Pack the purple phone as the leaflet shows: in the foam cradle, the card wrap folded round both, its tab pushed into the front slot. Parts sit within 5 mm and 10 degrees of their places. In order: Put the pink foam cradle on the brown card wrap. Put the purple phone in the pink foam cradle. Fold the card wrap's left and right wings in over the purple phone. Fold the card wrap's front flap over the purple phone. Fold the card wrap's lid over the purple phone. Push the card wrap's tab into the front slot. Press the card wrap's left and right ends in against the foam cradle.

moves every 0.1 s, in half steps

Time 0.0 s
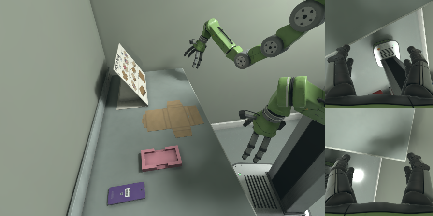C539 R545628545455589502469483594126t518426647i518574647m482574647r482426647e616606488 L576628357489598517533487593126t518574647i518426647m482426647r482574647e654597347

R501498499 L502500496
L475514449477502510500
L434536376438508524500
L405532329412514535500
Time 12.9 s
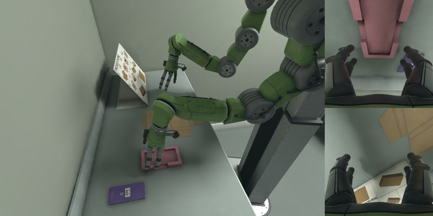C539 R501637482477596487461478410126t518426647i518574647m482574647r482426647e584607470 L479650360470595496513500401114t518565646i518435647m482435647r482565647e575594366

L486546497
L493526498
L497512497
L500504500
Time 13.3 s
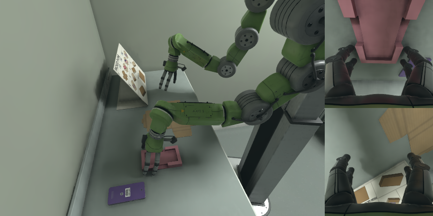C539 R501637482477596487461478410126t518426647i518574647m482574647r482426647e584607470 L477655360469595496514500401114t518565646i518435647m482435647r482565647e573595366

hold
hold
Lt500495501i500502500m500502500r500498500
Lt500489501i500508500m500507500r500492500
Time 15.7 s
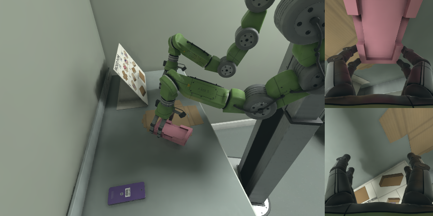C539 R501637482477596487461478410126t518426647i518574647m482574647r482426647e584607470 L493642399480597511448499415092t518556647i518448647m482448647r482555647e578592369

L550500620504556496500
L550502620504556499500
L550504620506556500500
L550506620507556499500
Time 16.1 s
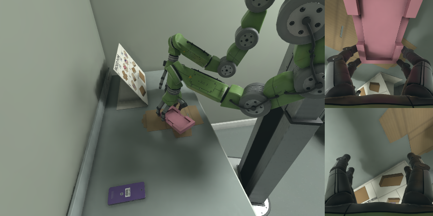C539 R501637482477596487461478410126t518426647i518574647m482574647r482426647e584607470 L503643424487597519419500442092t518556647i518448647m482448647r482555647e577592372

L548510608508556500500
L540514591510556502500
L530520568511556503500
L519522545510550505500
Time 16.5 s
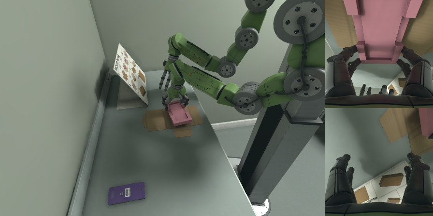C539 R501637482477596487461478410126t518426647i518574647m482574647r482426647e584607470 L511646441495596528402501478092t518556647i518448647m482448647r482555647e575593376

L510516523507532505500
hold
L503498500503502500500
hold
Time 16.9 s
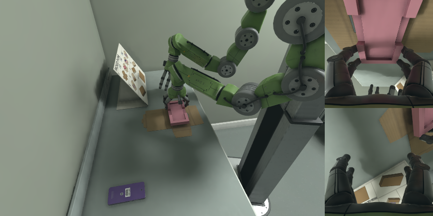C539 R501637482477596487461478410126t518426647i518574647m482574647r482426647e584607470 L511647443496595531401500488092t518556647i518448647m482448647r482555647e574594376

hold
Rt500503500i500497500m500497500r500502500 L504512499494498503500
Rt500508500i500492500m500492500r500508500 L506526497488496505500
Rt500512500i500488500m500488500r500512500 L506530497490498504500
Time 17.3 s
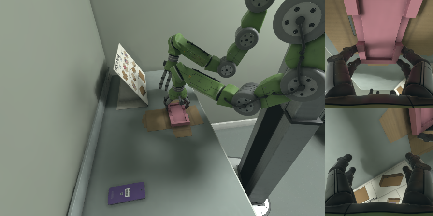C539 R501637482477596487461478410119t518432647i518567647m482567647r482432647e584607470 L512651443494596526401498486092t518556647i518448647m482448647r482555647e574594377

Rt500510500i500489500m500489500r500511500 L504524499
Rt500508500i500489500m500489500r500511500 L501516499499500501500
Rt500505500i500489500m500489500r500511500 L501508499t500495500i500510500m500509500r500487500
Rt500505500i500489500m500489500r500511500 L501504499t500498500i500503500m500503500r500496500
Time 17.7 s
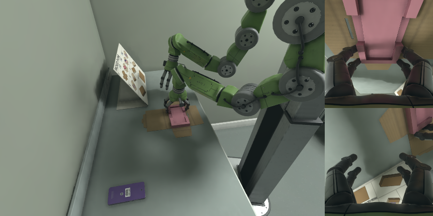C539 R501637482477596487461478410094t518443647i518553647m482553647r482447647e584607470 L512654443494597525401497486092t518556647i518448647m482447647r482555647e574595377

Rt500506500i500489500m500489500r500511500 Lt500501500i500499500m500499500r500501500
Rt500507500i500489500m500489500r500511500 Lt500501500m500499500r500501500
Rt500508500i500489500m500489500r500511500 Lt500502500i500498500m500498500r500502500
Rt500509500i500489500m500489500r500511500 Lt500502500i500497500m500498500r500502500
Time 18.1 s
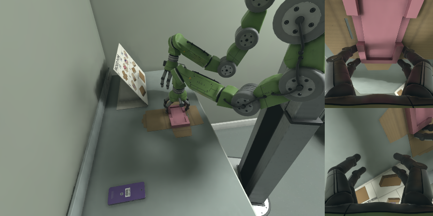C539 R501637482477596487461478410072t518452647i518540647m482540647r482460647e584607470 L512654443494597525401497486096t518558647i518447647m482445647r482557646e574595377

Rt500509500i500488500m500488500r500512500 Lt500505500i500492500m500494500r500505500
Rt500509500i500488500m500488500r500512500 Li500490500m500493500r500505500
Rt500509500i500489500m500489500r500511500 Li500489500r500503500
Rt500512499i500494499m500494499r500506499 Li500492499
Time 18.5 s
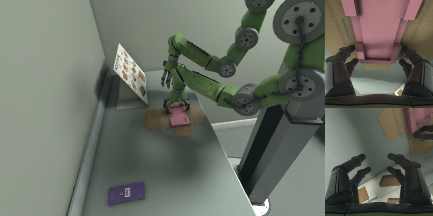C539 R501637482477596487461478410046t518464647i518526647m482526647r482473647e584607470 L512654443494597525401497486110t518562647i518437647m482439647r482562646e574595377

Rt500512499i500496499m500496499r500504499 Lt500500499i500495499
Rt500502500i500495499m500495499r500505499
R503500497500496500500t500509498i500483495m500483495r500517495 L501494499i500499500
R513506496503480500500t500504500i500500501m500500501r500500501 L501472499i500502500
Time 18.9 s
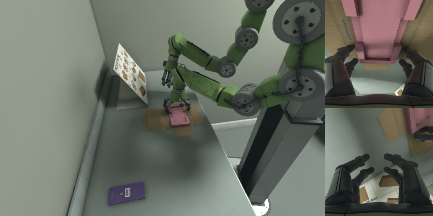C539 R502638482477596486464478409025t518475646i518516644m482516644r482484644e584607470 L512654443494597525401497486113t518562646i518434646m482438647r482562646e574595377

R524512494506460500500t500507499i500495499m500495499r500506499 L499450493500496500500t500497500i500504500m500502499r500497500
R532516490506450500500t500500501i500509502m500509502r500492502 L486438464499484499500t500491500i500509500m500507499r500491500
R533518489504448502500i500506501m500506501 L472440428494470497500t500489500i500513500m500512500r500488500e500488489
R530516491503448500500 L460452404493462495500t500491500i500513500m500513500r500488500e501490483
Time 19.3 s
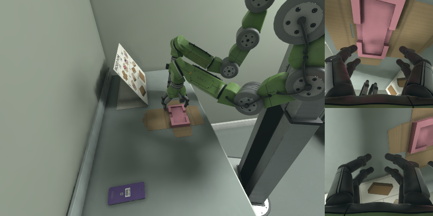C539 R508641481482597483497482402030t518476646i518523646m482523646r482478646e587608469 L508642433491597522404498472092t518553646i518445646m482447646r482552646e575593375

R521510494503452500500 L455468392493458495500t500495500i500513500m500513500r500488500e499490484
R512504495503470500500 L451478388494458497500t500496500i500513500m500510500r500495500e499490484
L451486385494460497500t500495500i500506500r500495500e496494487
R501500499 L452488386493460498500t500493500i500505500r500495500e492494488
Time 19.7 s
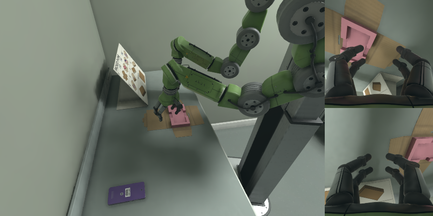C539 R510642480485597481515483403031t518476646i518524646m482524646r482477646e588608469 L498638410489598516416499446073t518546646i518457646m482459646r482544646e575591372

L452490386494458500500t500503500m500502500r500498500e488496490
L454492385494458500500t500499501i500509500m500508500r500492500
L454494385496458501500t500497500i500501500m500501500r500498500
L451496385494458503500
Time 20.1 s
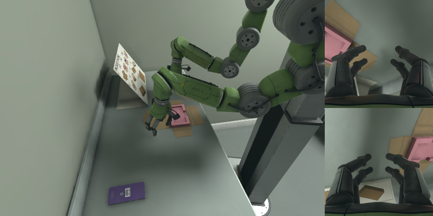C539 R510642480485597481515483403031t518476646i518524646m482524646r482477646e588608469 L488636387485598510435498424066t518544647i518462646m482463646r482538646e573590369

L451498385494458503500t500495500r500502500
L451498385496460504500t500497500
L452500386496460504500
L454502385496458504500
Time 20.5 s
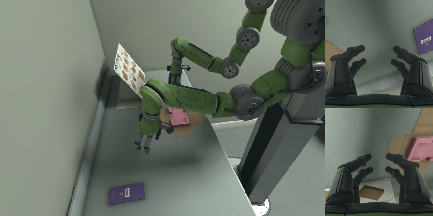C539 R510642480485597481515483403031t518476646i518524646m482524646r482477646e588608469 L478637363482598503460495409064t518540647i518460646m482461646r482540646e566589366

L454504385497458506500
L452506386498458507500
L454508388498460507500
L457510398497460508500
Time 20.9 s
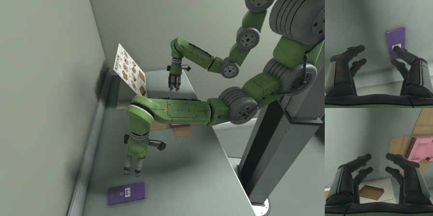C539 R510642480485597481515483403031t518476646i518524646m482524646r482477646e588608469 L468638340479598497488494401064t518540647i518460646m482461646r482540646e556588360

L464512411497458508500
L473516432497458508500
L482516454498462510500
L492510477498476507500
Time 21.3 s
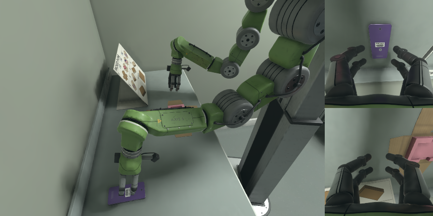C539 R510642480485597481515483403031t518476646i518524646m482524646r482477646e588608469 L462642327476596490515494401064t518540647i518460646m482461646r482540646e551587356

hold
hold
L503500500
hold
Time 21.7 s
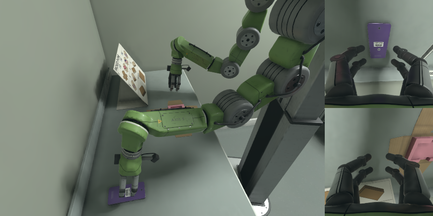C539 R510642480485597481515483403031t518476646i518524646m482524646r482477646e588608469 L462642327475596489517493402064t518540647i518460646m482461646r482540646e551587356

hold
L487530495506500486500t500498500i500503500m500503500r500497500
L475560490512500472500t500494499i500509499m500509499r500491499
L476560489515500467500t500498500i500503500m500503500r500497500
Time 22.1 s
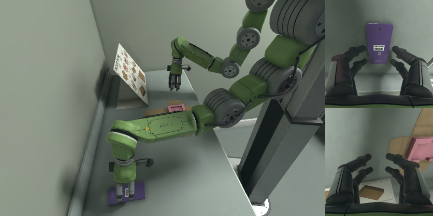C539 R510642480485597481515483403031t518476646i518524646m482524646r482477646e588608469 L459650326488599494516497401056t518536646i518465646m482466646r482535646e543584353

L488544492514502468500i500499500m500498500r500501500
L497524497508502479500
L504510502t500501500
hold
